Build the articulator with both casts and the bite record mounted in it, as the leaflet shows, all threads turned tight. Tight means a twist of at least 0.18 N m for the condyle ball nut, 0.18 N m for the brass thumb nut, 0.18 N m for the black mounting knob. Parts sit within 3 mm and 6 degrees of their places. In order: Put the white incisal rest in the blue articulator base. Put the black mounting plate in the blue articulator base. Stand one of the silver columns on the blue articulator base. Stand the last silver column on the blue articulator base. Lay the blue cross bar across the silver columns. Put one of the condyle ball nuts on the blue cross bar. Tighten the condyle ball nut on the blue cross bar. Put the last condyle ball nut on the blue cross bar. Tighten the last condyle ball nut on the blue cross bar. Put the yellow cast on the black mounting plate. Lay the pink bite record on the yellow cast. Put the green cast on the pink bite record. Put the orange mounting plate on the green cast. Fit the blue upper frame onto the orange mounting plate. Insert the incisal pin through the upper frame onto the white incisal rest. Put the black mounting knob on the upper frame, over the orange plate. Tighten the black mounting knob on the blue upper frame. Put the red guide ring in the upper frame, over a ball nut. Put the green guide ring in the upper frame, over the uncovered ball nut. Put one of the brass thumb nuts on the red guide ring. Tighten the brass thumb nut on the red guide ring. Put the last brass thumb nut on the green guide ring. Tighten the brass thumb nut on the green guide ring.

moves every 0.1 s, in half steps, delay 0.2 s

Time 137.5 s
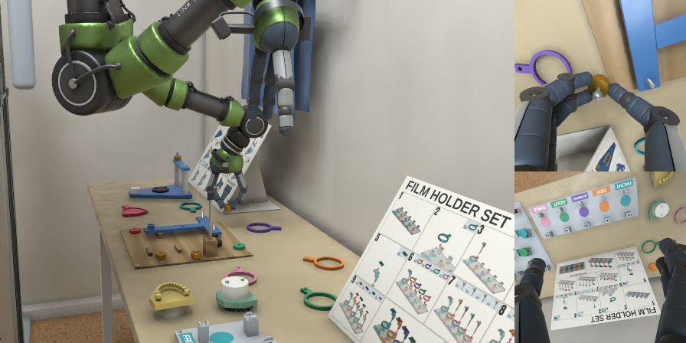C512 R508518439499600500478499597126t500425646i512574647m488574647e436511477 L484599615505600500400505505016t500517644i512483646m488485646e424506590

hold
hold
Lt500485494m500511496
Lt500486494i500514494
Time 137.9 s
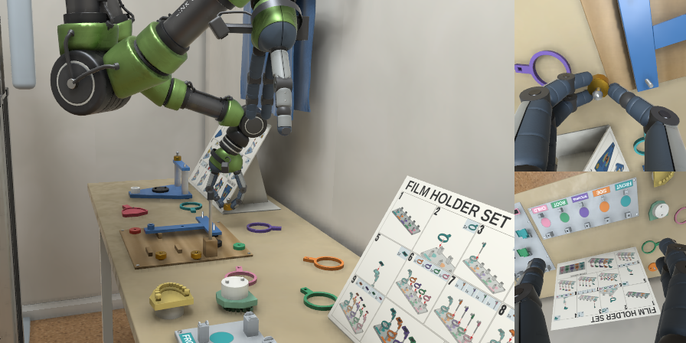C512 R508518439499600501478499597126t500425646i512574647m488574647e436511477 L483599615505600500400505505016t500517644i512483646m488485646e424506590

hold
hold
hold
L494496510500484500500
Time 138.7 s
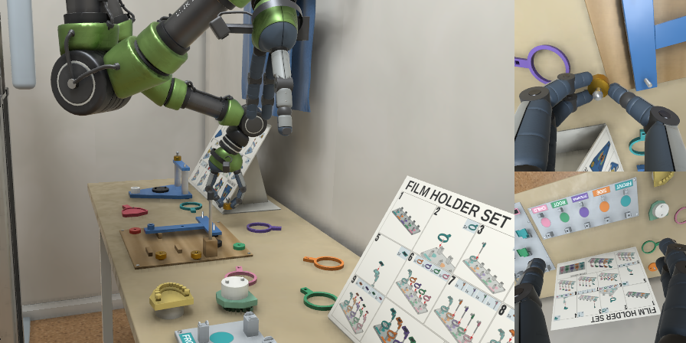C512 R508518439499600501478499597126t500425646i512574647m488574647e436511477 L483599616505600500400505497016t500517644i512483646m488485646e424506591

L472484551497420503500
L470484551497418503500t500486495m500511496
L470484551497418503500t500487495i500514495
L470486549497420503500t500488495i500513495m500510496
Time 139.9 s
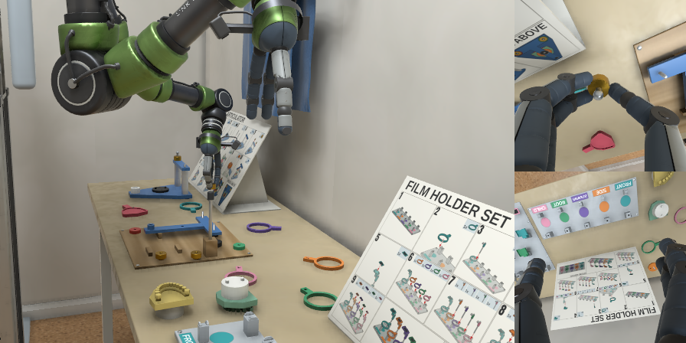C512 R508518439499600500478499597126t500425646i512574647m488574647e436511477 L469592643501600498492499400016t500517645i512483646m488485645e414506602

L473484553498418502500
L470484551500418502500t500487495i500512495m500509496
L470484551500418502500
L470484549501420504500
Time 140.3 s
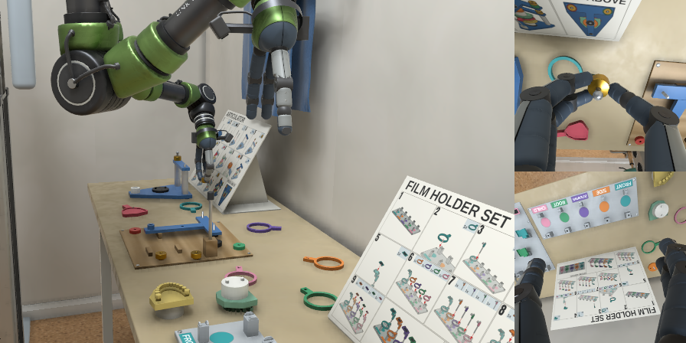C512 R508518439499600500478499597126t500425646i512574647m488574647e436511477 L464590653500600497542498409016t500517645i512483646m488485646e410507603

L470484551501420504500
L470486551501420504500
L472486551501418504500
L473484553501418504500t500486494i500513495m500510496
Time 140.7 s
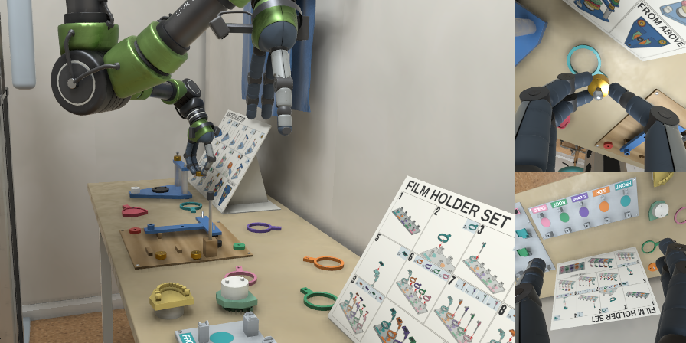C512 R508518439499600500478499597126t500425646i512574647m488574647e436511477 L459587662499600497581499441016t500517645i512483646m488485645e405508601

L471484553503420503500
L470484551503420503500
L470484551503420503500
L471484553503418503500t500486494i500514494m500511496
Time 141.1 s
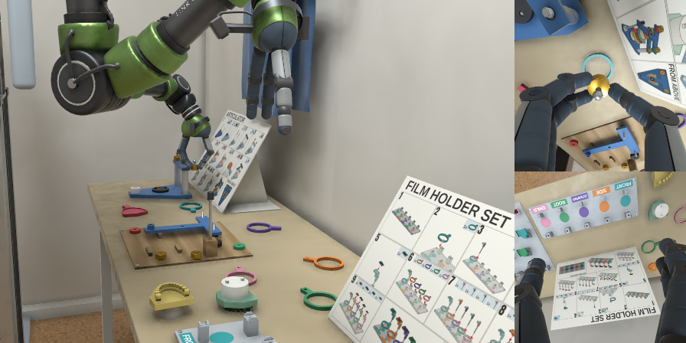C512 R508518439499600500478499597126t500425646i512574647m488574647e436511477 L454584672498600496599501488016t500517644i512483646m488485645e403509599

L471484553503418505500t500485494
L470484551503420505500
L472484549503426505500
L478490542503438503500
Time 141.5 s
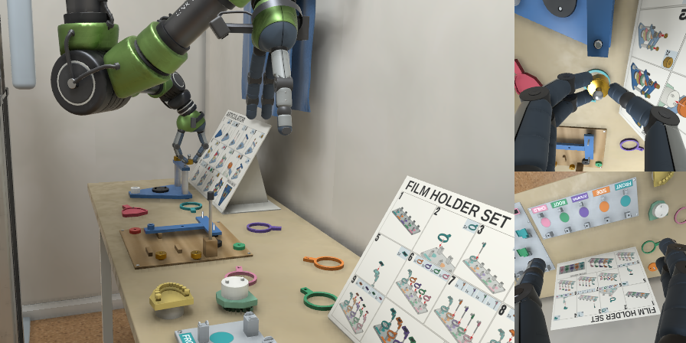C512 R508518439499600500478499597126t500425646i512574647m488574647e436511477 L449582681498600496592504538016t500517644i512483646m488485645e402509599

L484498532502452502500
L489508517502472502500
L493514506
hold
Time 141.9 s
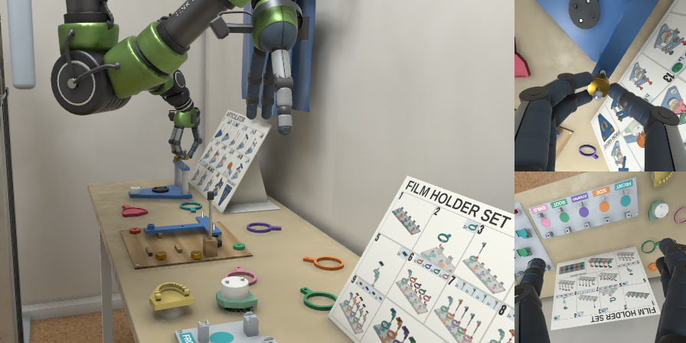C512 R508518439499600500478499597126t500425646i512574647m488574647e436511477 L445580689497600496570505571016t500517644i512483645m488485645e402509600

L500504498
hold
hold
hold
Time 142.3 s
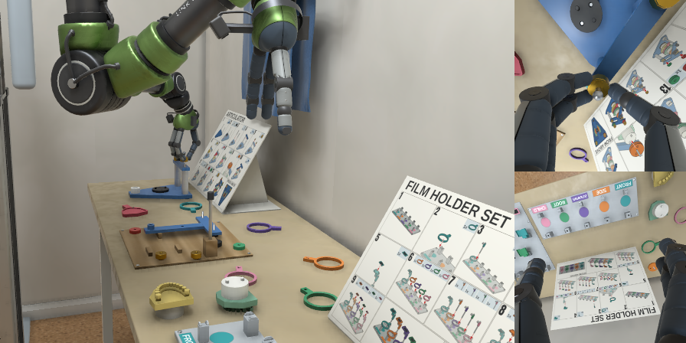C512 R508518439499600500478499597126t500425646i512574647m488574647e436511477 L444582690497600496566505575016t500517644i512483645m488485645e403508601

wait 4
L501506496
L503510495500500498500
L503512495
L500510498
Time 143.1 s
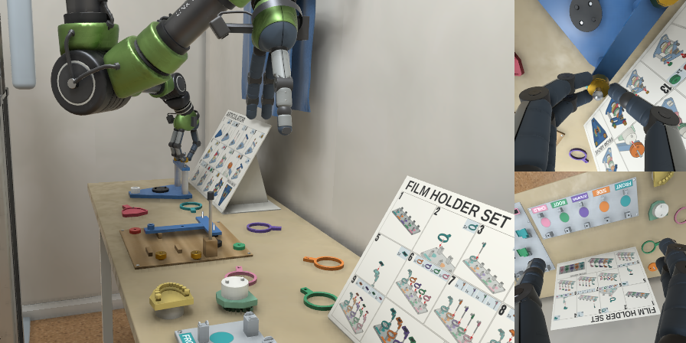C512 R508518439499600500478499597126t500425646i512574647m488574647e436511477 L444583690497600496566505575016t500517644i512483645m488485645e403508601

L498510498
L498510498
hold
L499504496
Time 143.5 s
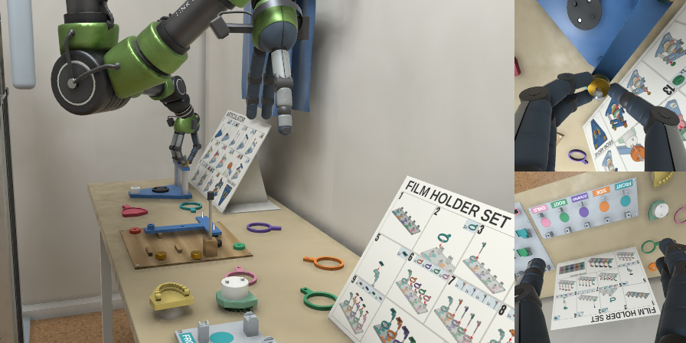C512 R508518439499600500478499597126t500425646i512574647m488574647e436511477 L445585690497600496566505575016t500517644i512483645m488485645e403508601

hold
hold
L499504496498538500500t500484494i500515495m500512496
L501504496498578500500
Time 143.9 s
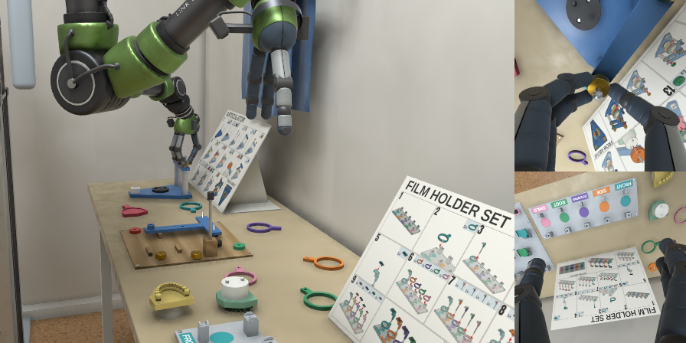C512 R508518439499600500478499597126t500425646i512574647m488574647e436511477 L445586690497600496566504575016t500517644i512483645m488485645e403508601

L501504496498610500500
L501504494500624498500
L499504494500630498500
L499504494500632498500t500486494m500511496
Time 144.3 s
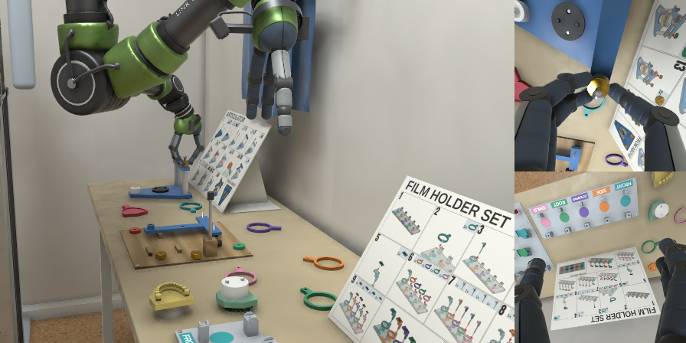C512 R508518439499600500478499597126t500425646i512574647m488574647e436511477 L445586690495600498593506537016t500517644i512483646m488485646e403507605

L499504494498632498500
L497504495498634498500
L497504495498634498500
L497504495498634500500
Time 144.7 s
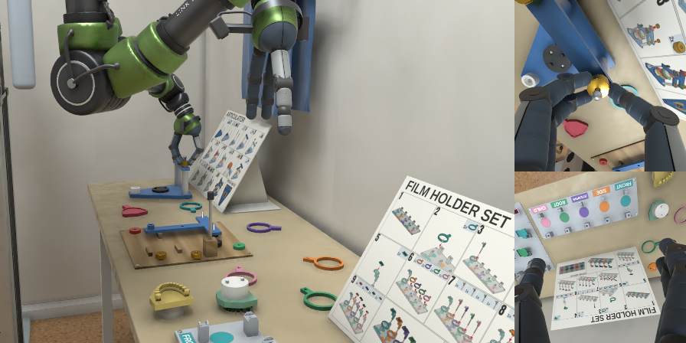C512 R508518439499600501478499597126t500425646i512574647m488574647e436511477 L445586689495600503591506459015t500516644i512482646m488485646e406503616

L495504495496632501500
L495504497496632501500t500485494i500516494m500512495
L495504497496632501500t500484494
L495502497498632500500
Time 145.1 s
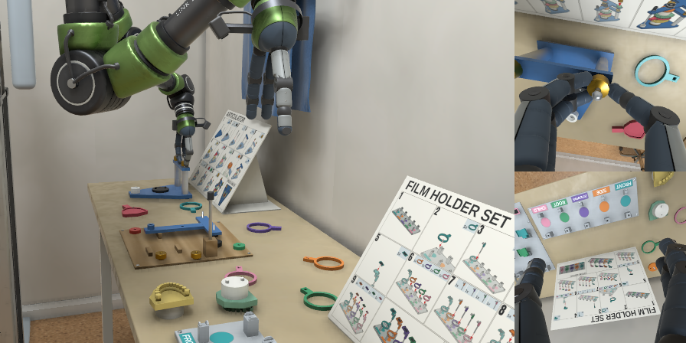C512 R508518439499600500478499597126t500425646i512574647m488574647e436511477 L444586689498600506532506406015t500516644i512483646m488485646e411497627

L495502497498632502500t500483493m500513495
L496502499498634502500i500517493
L496504499498634502500
L496504501498632502500
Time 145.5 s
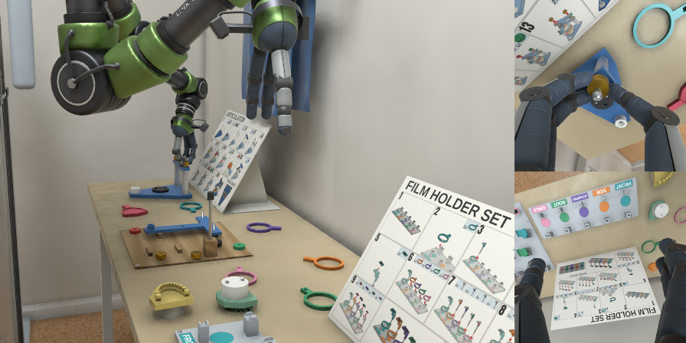C512 R508518439499600500478499597126t500425646i512574647m488574647e436511477 L444586690502600505454506412015t500516644i512483646m488485645e417493631

L498502500500632502500
L498504500500632502500
L498504500500634502500
L500504500500634502500
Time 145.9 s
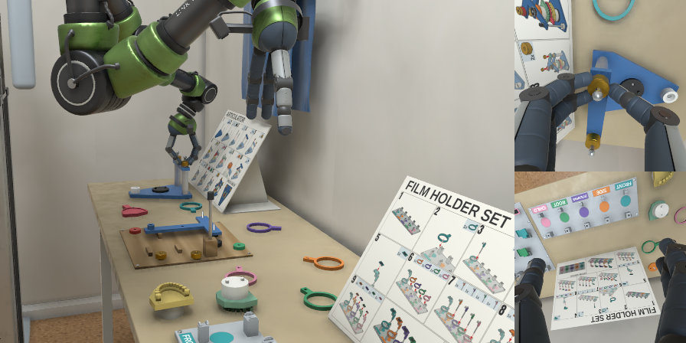C512 R508518439499600500478499597126t500425646i512574647m488574647e436511477 L443586690505600502404506473015t500517644i512483645m488485645e419496626

L500504500502634502500
L500504500502632500500
L502504500502632500500
L502504500502632500500
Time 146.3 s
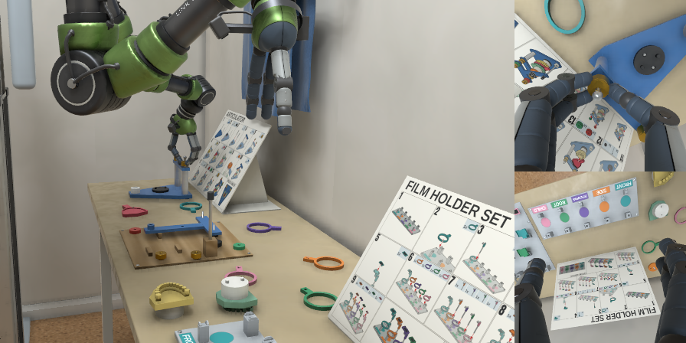C512 R508518439499600500478499597126t500425646i512574647m488574647e436511477 L444586690505600497415506552015t500517644i512483645m488485645e415502614

L502504498502630500500
L501504496502626500500
L501504496504600499500
L499502496504560499500
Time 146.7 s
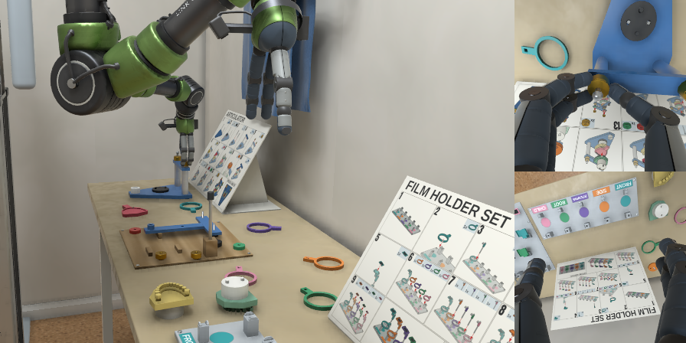C512 R508518439499600500478499597126t500425646i512574647m488574647e436511477 L444586691502600494478506597015t500517644i512483645m488485645e408507604

hold
hold
hold
hold
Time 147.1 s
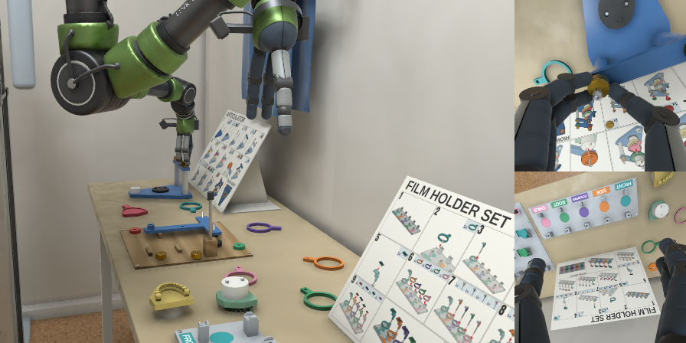C512 R508518439499600500478499597126t500425646i512574647m488574647e436511477 L445586690500600496513504599015t500517644i512483645m488485645e405508601

Lt500491497i500509497m500506498
Lt500499500i500501500m500501500
Lt500501500i500499500m500499500
Lt500502500i500497500m500497500
Lt500503500i500496500m500496500
Lt500503500i500496500m500496500
Lt500503500i500498500
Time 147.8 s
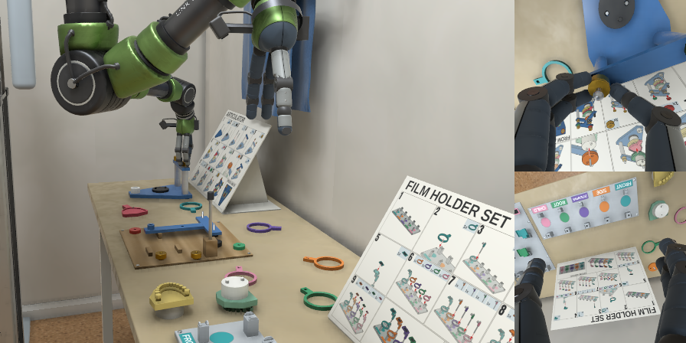C512 R508518439499600500478499597126t500425646i512574647m488574647e436511477 L445586690500600496514504599020t500519645i512481646m488484645e404508601

Li500499500m500497500
Lt500502501i500498501m500496501
L500498498t500502501
L498494500500486500500m500497501
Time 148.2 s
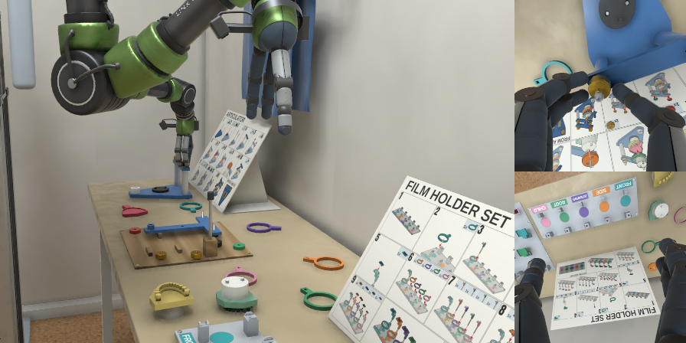C512 R508518439499600500478499597126t500425646i512574647m488574647e436511477 L444587690500600496514504599027t500523645i512478646m488479645e404508601

L497486503504460501500t500502500i500499500
L495484503504426501500
L494488501504398501500t500501500
L494494501502382502500
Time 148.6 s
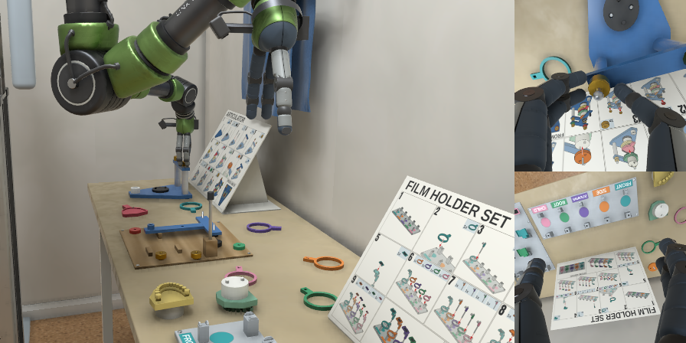C512 R508518439499600500478499597126t500425646i512574647m488574647e436511477 L444585690500600496499504600032t500525646i512476647m488476647e405508601

L496498499502374502500
L496498499500370502500
L495498495500370502500
L495498495498370502500
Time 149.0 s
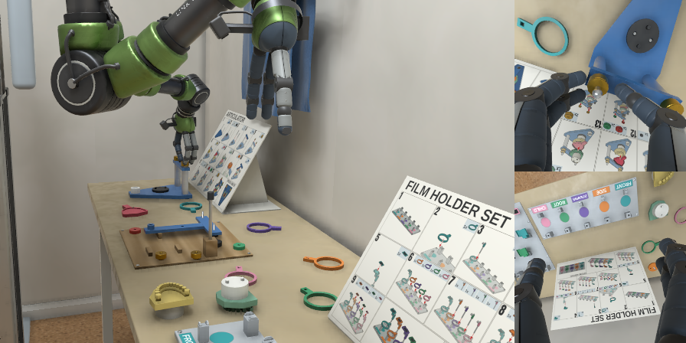C512 R508518439499600500478499597126t500425646i512574647m488574647e436511477 L444585690502600499433503574033t500526646i512476646m488476647e410506606

L496498493498370500500
L496498493498370500500
L498498492498372500500
L500496492498372500500
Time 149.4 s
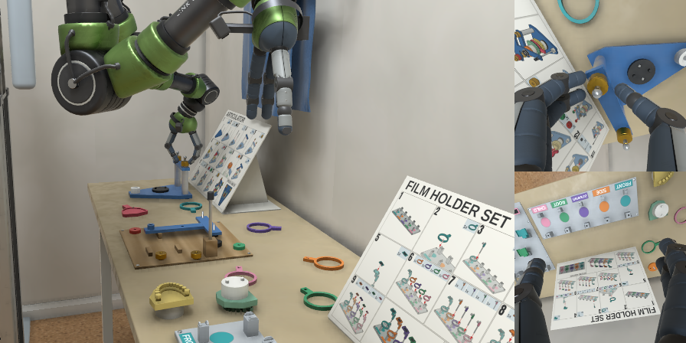C512 R508518439499600500478499597126t500425646i512574647m488574647e436511477 L443585690503600501400503503033t500526646i512476646m488476647e417500617

L500496492498370498500
L500498492498370498500
L501498494498370498500
L503498495498372498500
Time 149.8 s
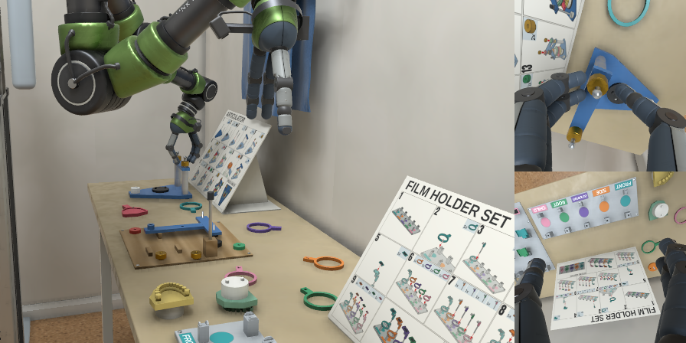C512 R508518439499600500478499597126t500425646i512574647m488574647e436511477 L444585689501600503428503431033t500526646i512476646m488476647e420494628

L503498495497372497500
L503498497499370496500
L503498497500370498500
L504498499500370498500
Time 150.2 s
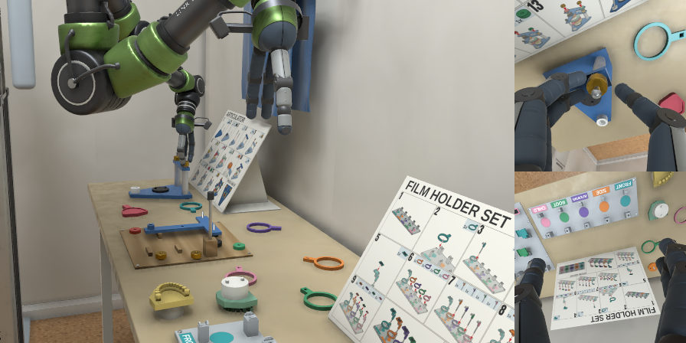C512 R508518439499600500478499597126t500425646i512574647m488574647e436511477 L444585689499600503499503400033t500526646i512476646m488476647e416493632

L504498499500370498500
L502498502502370498500
R500500498 L502498502502370498500
L502498502502370498500
